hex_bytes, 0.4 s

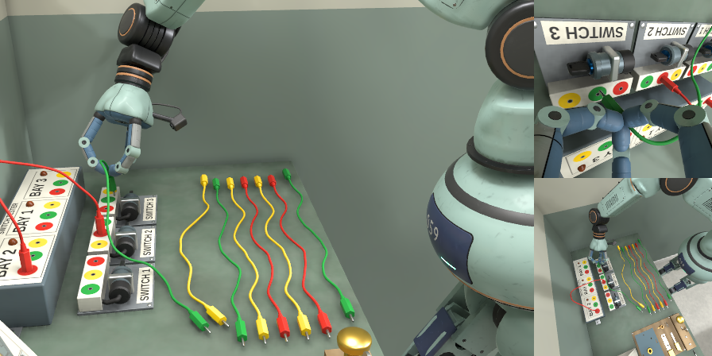R -256 407 888, -21 82 -53, -23 -57 -79, 1, tips 0 -8 130, 9 3 133, -8 3 133. Base. Camera 483, 0 42 91, 100 0 0

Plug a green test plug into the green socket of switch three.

7C58038207FD82581BFFF800800800800800800800800800800800800
